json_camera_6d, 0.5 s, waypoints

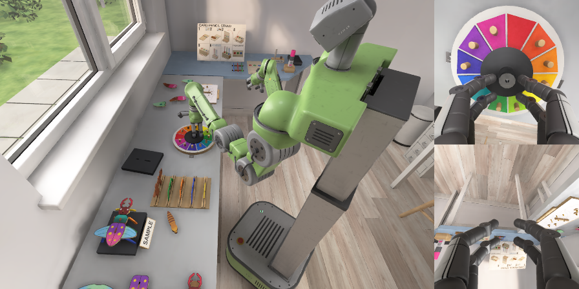R 224 -370 1376, -16 11 98, -97 14 -17, 25, tips 18 -21 146, 18 20 146, -18 20 146, -18 -20 147. L -110 -68 1191, -2 72 69, -18 -68 71, 36, tips 18 26 146, 18 -25 147, -18 -25 146, -18 25 147. Base. Camera 840, 2 -72 -70
{"right": {"position": [0.224, -0.370, 1.376], "rotation": [0.157, 0.984, -0.082, -0.975, 0.142, -0.173], "gripper": 0.025, "thumb": [0.018, -0.021, 0.146], "index": [0.018, 0.020, 0.146], "middle": [-0.018, 0.020, 0.146], "ring": [-0.018, -0.020, 0.147]}, "left": {"position": [-0.110, -0.068, 1.191], "rotation": [-0.983, 0.112, -0.142, -0.180, -0.684, 0.707], "gripper": 0.036, "thumb": [0.018, 0.026, 0.146], "index": [0.018, -0.025, 0.147], "middle": [-0.018, -0.025, 0.146], "ring": [-0.018, 0.025, 0.147]}, "base": [0.000, 0.000, 0.000]}

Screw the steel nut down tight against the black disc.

{"right": {"position": [0.224, -0.370, 1.375], "rotation": [0.168, 0.983, -0.078, -0.972, 0.152, -0.180], "gripper": 0.025, "thumb": [0.018, -0.021, 0.147], "index": [0.018, 0.021, 0.147], "middle": [-0.018, 0.021, 0.147], "ring": [-0.018, -0.021, 0.147]}, "left": {"position": [-0.122, -0.078, 1.201], "rotation": [-0.228, 0.673, -0.704, -0.973, -0.173, 0.150], "gripper": 0.036, "thumb": [0.018, 0.026, 0.146], "index": [0.018, -0.027, 0.147], "middle": [-0.018, -0.026, 0.146], "ring": [-0.018, 0.025, 0.147]}, "base": [0.000, 0.000, 0.000]}
